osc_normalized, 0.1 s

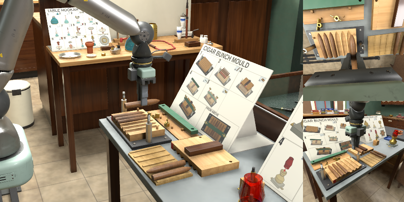R 508 -72 146, 0 -1 -100, 1 -100 1, 17. Camera 42 -1221 612, 37 86 -35, 92 -40 0

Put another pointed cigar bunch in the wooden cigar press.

[0.011, 0.117, -0.088, 0.002, -0.012, -0.013, 0.79]
